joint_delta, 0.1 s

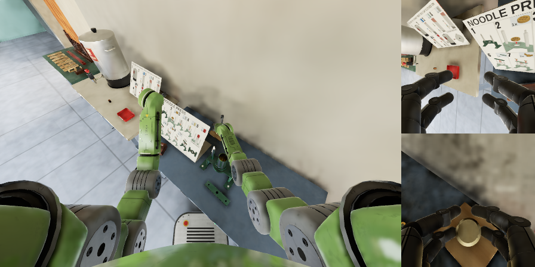R joints -6 23 18 34 1 -37 112, 743 -143 83, 69 0 -72, -1 -100 0, 13, tips 18 -17 144, 18 12 143, -18 24 146, -18 -24 146. L joints -1 -3 58 67 10 -99 73, 666 276 359, 61 34 -71, -45 -59 -67, 43, tips 18 30 147, 18 -29 146, -18 -29 146, -18 30 146. Torso joints 811. Base. Head 0 54. Camera 108 0 887, 58 0 -82, 0 -100 0

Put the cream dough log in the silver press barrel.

R500500501501500499500501t500500501i500500500m500487496r500513496 L500500500500500500500501t500500500i500500500m500500500r500500500 B500500500
